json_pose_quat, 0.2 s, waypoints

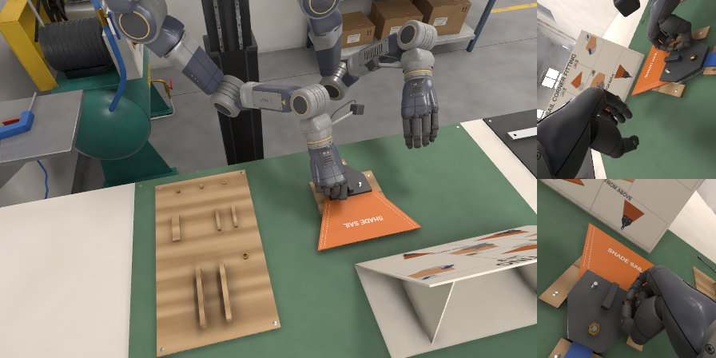R 448 172 10, -1 14 -99, 100 2 0, 0, tips 17 37 105, 18 59 106, 7 43 67, -10 40 59, -21 40 54. L 399 377 96, 33 18 -93, -83 52 -20, 30, tips 15 -24 125, 21 -69 126, 4 -69 125, -12 -70 122, -27 -72 109. Base. Camera 909 -79 699, -61 11 -78, 22 98 -3
{"right": {"position": [0.448, 0.172, 0.010], "rotation": [0.053, -0.699, -0.711, -0.049], "gripper": 0.000, "thumb": [0.017, 0.037, 0.105], "index": [0.018, 0.059, 0.106], "middle": [0.007, 0.043, 0.067], "ring": [-0.010, 0.040, 0.059], "little": [-0.021, 0.040, 0.054]}, "left": {"position": [0.399, 0.377, 0.096], "rotation": [0.193, -0.489, 0.850, -0.007], "gripper": 0.030, "thumb": [0.015, -0.024, 0.125], "index": [0.021, -0.069, 0.126], "middle": [0.004, -0.069, 0.125], "ring": [-0.012, -0.070, 0.122], "little": [-0.027, -0.072, 0.109]}, "base": [0.000, 0.000, 0.000]}

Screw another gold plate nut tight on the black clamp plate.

{"right": {"position": [0.449, 0.172, 0.011], "rotation": [0.059, -0.823, -0.563, -0.041], "thumb": [0.018, 0.044, 0.101], "index": [0.019, 0.053, 0.103], "middle": [0.007, 0.043, 0.064], "ring": [-0.010, 0.040, 0.058], "little": [-0.021, 0.041, 0.052]}, "left": {"position": [0.400, 0.378, 0.096], "rotation": [0.193, -0.489, 0.851, -0.006], "index": [0.021, -0.069, 0.125], "middle": [0.004, -0.069, 0.126], "little": [-0.028, -0.071, 0.109]}}
